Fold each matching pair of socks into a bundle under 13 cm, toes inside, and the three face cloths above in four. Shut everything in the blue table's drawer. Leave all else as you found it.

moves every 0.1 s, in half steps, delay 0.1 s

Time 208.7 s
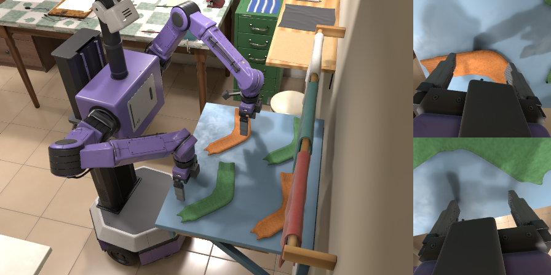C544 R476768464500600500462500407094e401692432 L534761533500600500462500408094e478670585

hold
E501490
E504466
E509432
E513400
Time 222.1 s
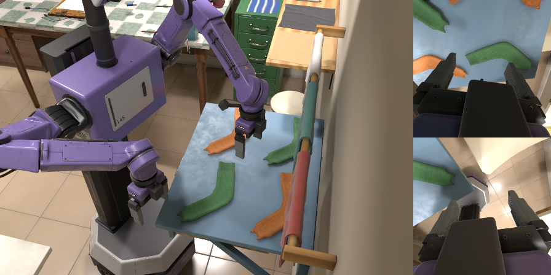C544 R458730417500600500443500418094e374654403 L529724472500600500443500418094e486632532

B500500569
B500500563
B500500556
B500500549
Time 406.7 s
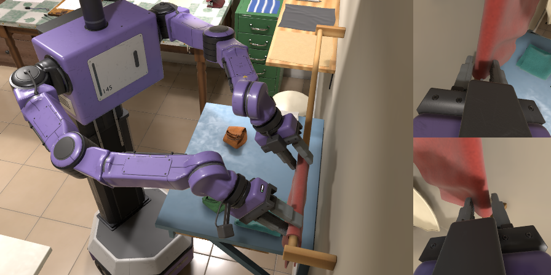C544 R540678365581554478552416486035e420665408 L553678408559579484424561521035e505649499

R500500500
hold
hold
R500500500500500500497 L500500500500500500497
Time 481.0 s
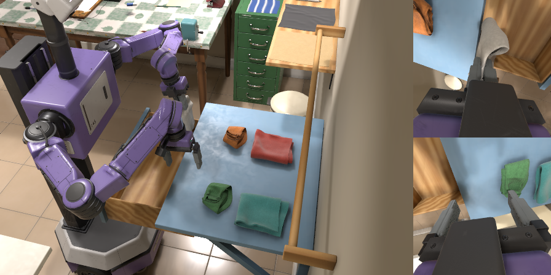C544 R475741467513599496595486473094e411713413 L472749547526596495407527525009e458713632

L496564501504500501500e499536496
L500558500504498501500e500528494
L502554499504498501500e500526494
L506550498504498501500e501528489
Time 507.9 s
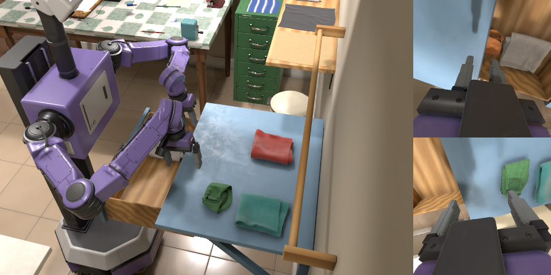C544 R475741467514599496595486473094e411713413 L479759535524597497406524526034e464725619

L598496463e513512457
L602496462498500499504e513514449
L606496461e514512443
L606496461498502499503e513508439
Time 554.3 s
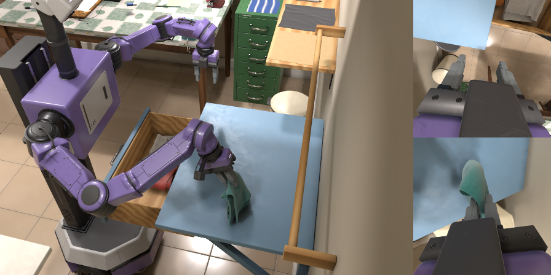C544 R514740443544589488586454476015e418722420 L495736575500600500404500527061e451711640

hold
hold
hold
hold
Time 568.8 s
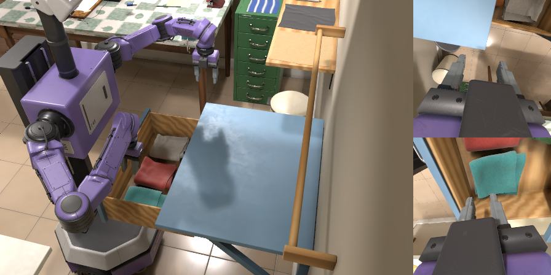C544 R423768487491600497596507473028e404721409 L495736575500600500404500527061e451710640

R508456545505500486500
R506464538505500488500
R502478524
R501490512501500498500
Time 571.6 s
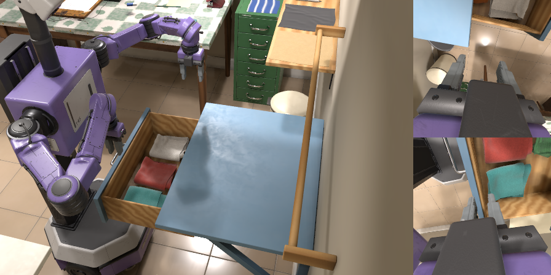C544 R411758500501600499596498473023e398715418 L481736579500600500404500527061e436711644

R472522557
R466524565e557510557
R464528568e557514566
R466532567e553520567
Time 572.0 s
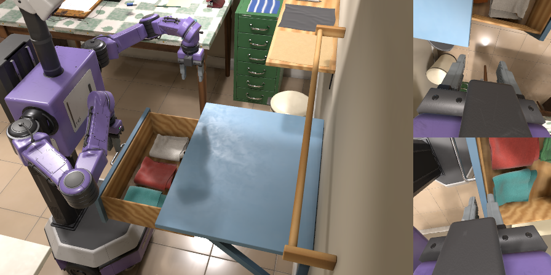C544 R407762509502600499596498473020e406716426 L481736579500600500404500527061e436711644

R472536559
R478542549502500499497
R487552537
R492562525e505552528
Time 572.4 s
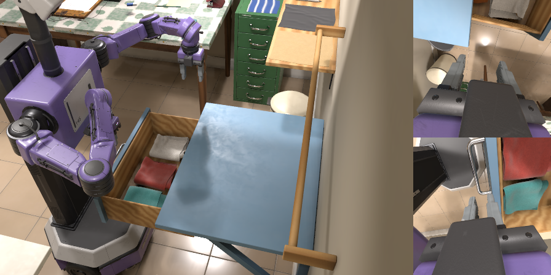C544 R401768519502600499596498473019e415719437 L481736579500600500404500527061e436711644

R496568518e498560515
R497564511e492556508
R500544506e492536502
Re494518502
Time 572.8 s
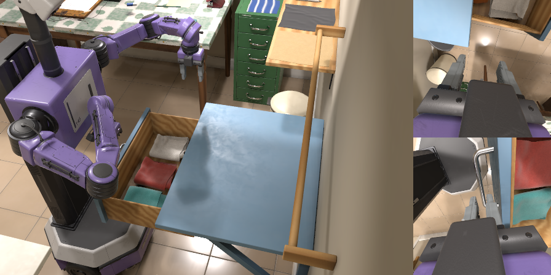C544 R400780523501600499596498473017e415728441 L481736579500600500404500527061e436711644

hold
hold
hold
R500512500
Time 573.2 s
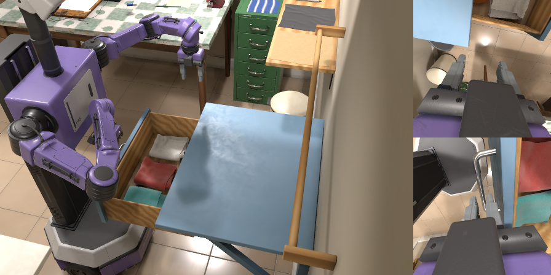C544 R400782524502600500596498473017e414731441 L481736579500600500404500527061e436711644

R500526500
R500538500
R502542499e487534497
R500538500e487534497
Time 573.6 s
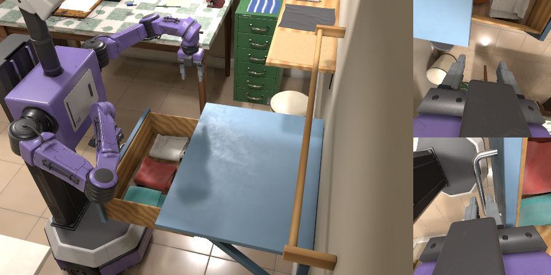C544 R400787524502600500596498473017e414733441 L481736579500600500404500527061e436711644

R499532498e487528497
R499520498
hold
hold
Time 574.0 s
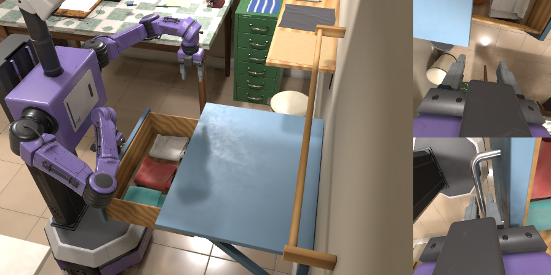C544 R400792524502600500596498473017e411738441 L481736579500600500404500527061e436711644

hold
R500500500500500500494
hold
hold
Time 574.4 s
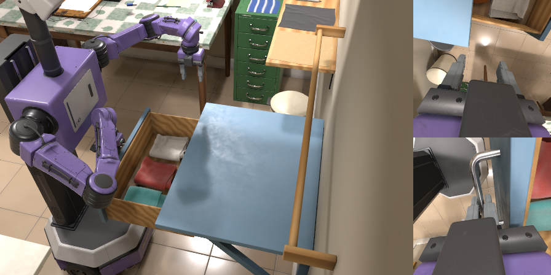C544 R401792524502600500596498473012e411738440 L481736579500600500404500527061e436711644

R498500501500500500497
R498500501500500500497
R498500501500500500497
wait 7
R504500499
R512500497
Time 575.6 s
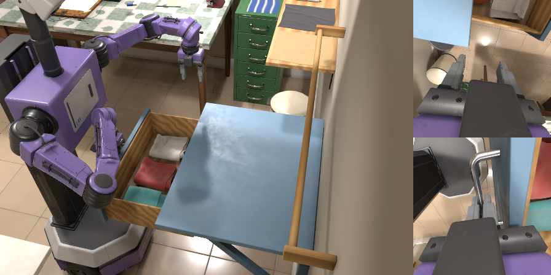C544 R401792523502600500597498474010e411738441 L481736579500600500404500527061e436711644

R517500495
R525500493499502498500
R527500493
R531500492e494500493
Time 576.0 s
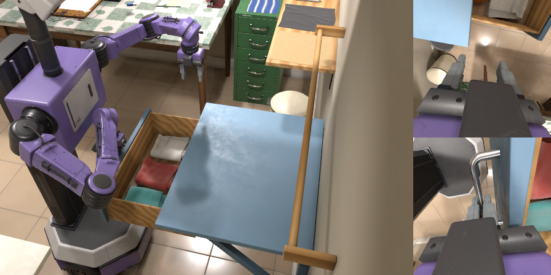C544 R402792523501600500597499474010e411738440 L480736579500600500404500527061e436711644

R531500492499502496500e494502493
R533500491e495498491
R537500490498502494500e498494492
R541500489498502492500e497498495
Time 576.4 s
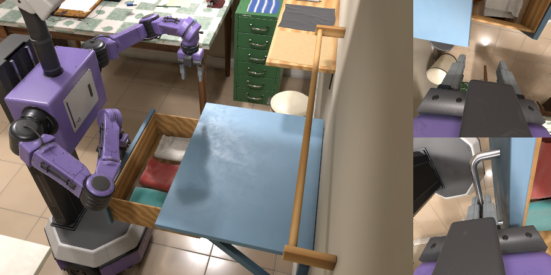C544 R407792522502600500597497474010e410738438 L480736579500600500404500527061e436711644

R544500488497502490500
R546500488497502488500
R548498487496502486500
R550498487494502485500
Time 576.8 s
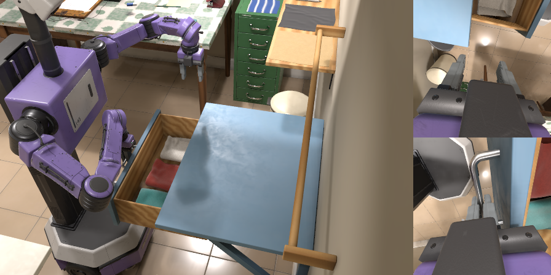C544 R414792520507600499596493474010e409737437 L480736579500600500404500527061e436711644

R552498486493502483500e501494498
R552498486495502481500e498500499
R554498486494502477500e498502499
R556498485493502475500
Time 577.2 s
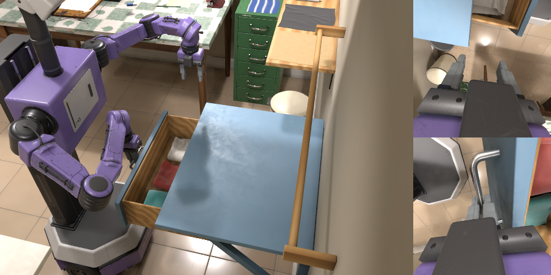C544 R422792518516599496595483474010e409736436 L480736579500600500404500527061e436711644

R556498485493502473500
R556498485493502473500
R554498486493502473500e501502502
R552498486493502473500
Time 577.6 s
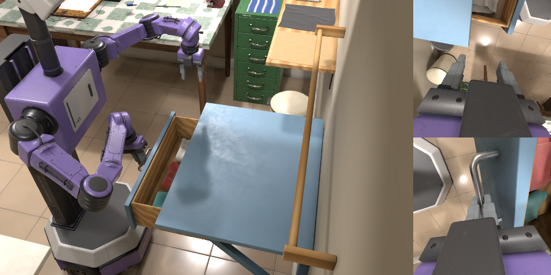C544 R431792515531595492591468475010e409735436 L480736579500600500404500527061e436711644

R550498487493502473500
R548498487493502473500
R546498488493502473500
R544498488493502475500e501504504
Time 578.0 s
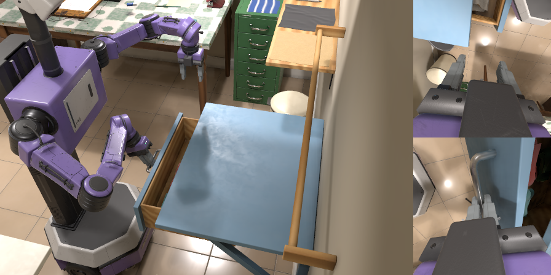C544 R440792513546588488585452477010e409736436 L480736579500600500404500527061e436711644

R544498488493502475500e499508504
R543498489493502475500
R543496489493502475500
R541496489494502479500
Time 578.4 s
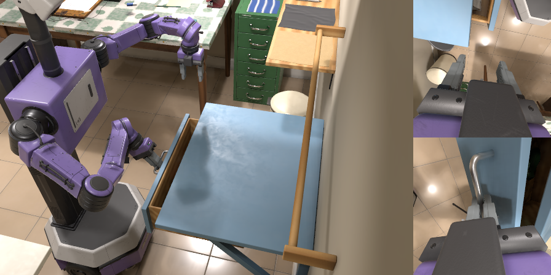C544 R448792510559579484576439480010e409736436 L480736579500600500404500527061e436711644

R539498490495502483500
R535498491496502485500
R533498491497502488500
R533498491497502490500e500500500
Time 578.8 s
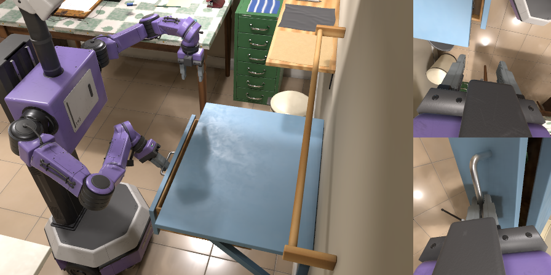C544 R455791509568571482568429482010e410735437 L480736579500600500404500527061e436711644

R533498491
R531498492498502494500
R529498492498502494500
R529498492498502494500
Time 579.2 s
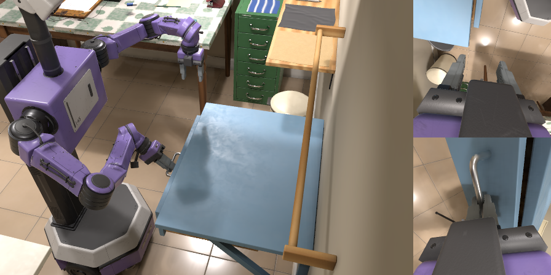C544 R460791507571568481565426482010e410735437 L480736579500600500404500527061e436711644

R527498493498500494500
R525498493
R521498494
R517498495499502498500e500502500
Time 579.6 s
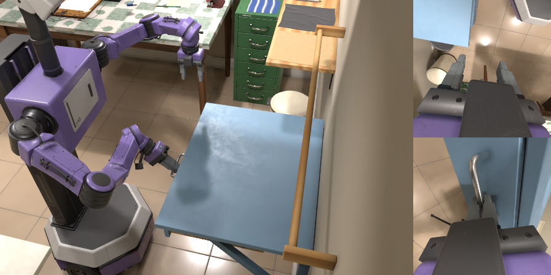C544 R465791506573565480563424483010e411733437 L480736579500600500404500527061e436711644

hold
hold
hold
hold
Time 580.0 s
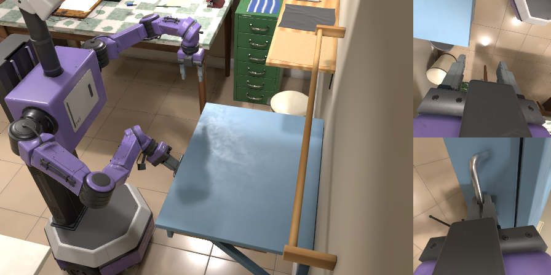C544 R467791505573565480563424483010e411733437 L481736579500600500404500527061e436711644

R504498499
R506498498
R508498498
R510498497
R510498497
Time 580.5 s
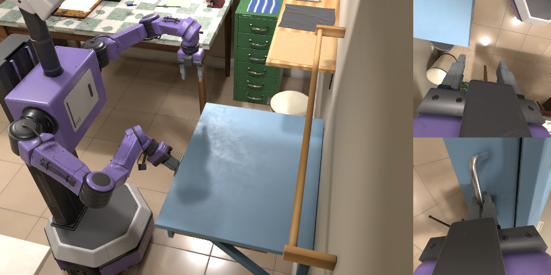C544 R468791505573565480563424483010e411733437 L481736579500600500404500527061e436711644

R508498498
hold
hold
R504498499499500498504
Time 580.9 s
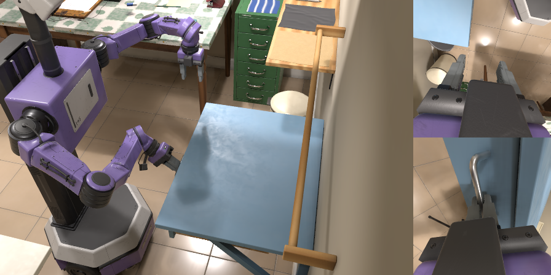C544 R469791505573565480563424483010e411733437 L480736579500600500404500527061e436711644

R502498499
R498502501500500500508
hold
R494500502
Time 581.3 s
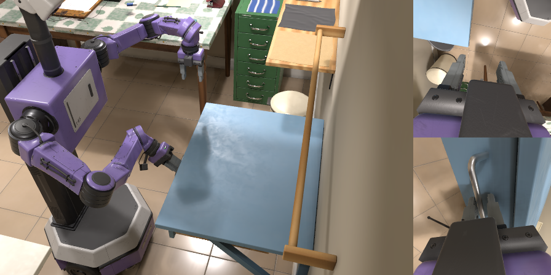C544 R469791505574564480562423483022e411733437 L481736579500600500404500527061e436711644

R486490504
R477482506
R471474508
R469474508500500500503e497504497
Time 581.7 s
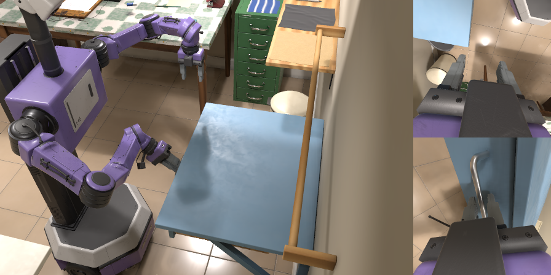C544 R466789505574564480562424483022e411733437 L481736579500600500404500527061e436711644

R469472508
R471474508
R481482505
R490492503
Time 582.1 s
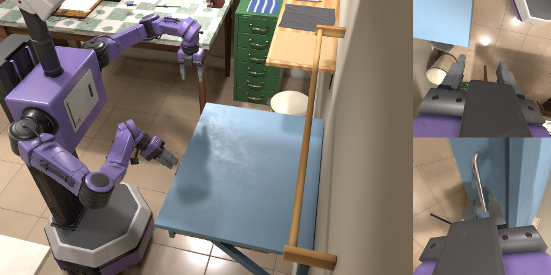C544 R461784507574564480562424483025e411733436 L481736579500600500404500527061e436711644

hold
hold
hold
R485488500502500506506
R468474498504500514516
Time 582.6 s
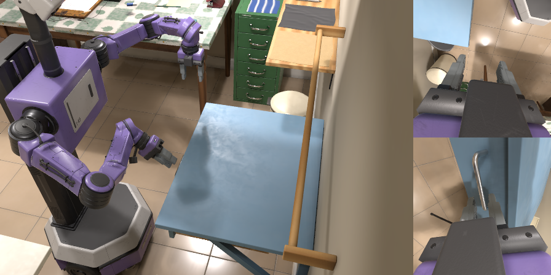C544 R460783507574565480562424483025e411733436 L481736579500600500404500527061e436711644

R454462498505500519500e491488484
R447458496506502523509e491486482
R447456494507502525500
R452452490507502527508
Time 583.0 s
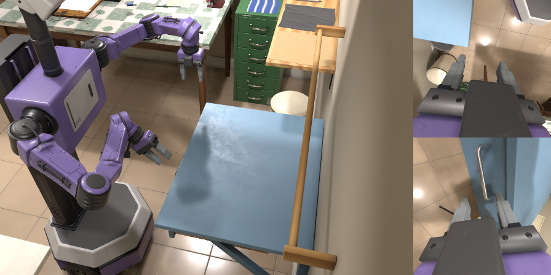C544 R452777507565573482571432481050e410731433 L481736579500600500404500527061e436711644

R459452480507500527500
R465450470508500529509
R465448455509500533500e464462450
R465444445509500535509e451466441
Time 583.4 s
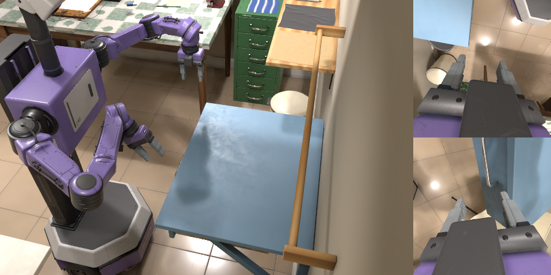C544 R445768503552584486581446478067e407724428 L481736579500600500404500527061e436711644

R464444435510500537500
R464442427510502537508
R463444425510502537500
R465444424510502537506e431464450
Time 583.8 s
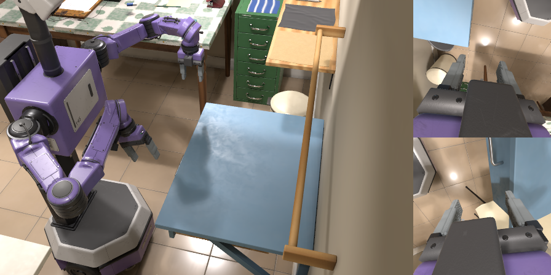C544 R438758491532594491591466475084e397717418 L481736579500600500404500527061e436711644

R466448428509500535500e435474459
R470452434508500531504
R474460443507500527500
R479468454506500521500
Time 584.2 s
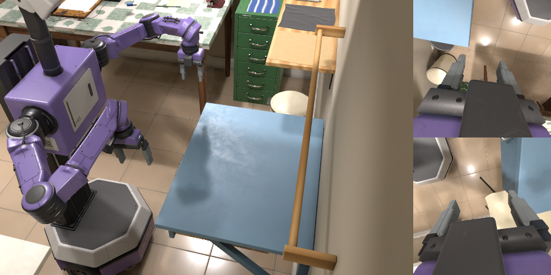C544 R432749479513599497596487474094e385712410 L481736579500600500404500527061e436710644

R488480472504500514500
hold
R499498496
hold
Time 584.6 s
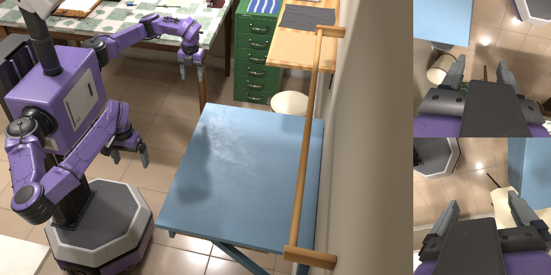C544 R431746474506600499596494474094e380709407 L481736579500600500404500527061e436710644

hold
hold
hold
hold
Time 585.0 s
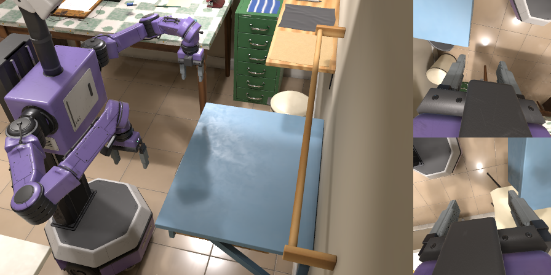C544 R430746474505600499596495474094e380709407 L481736579500600500404500527061e436710644

hold
hold
hold
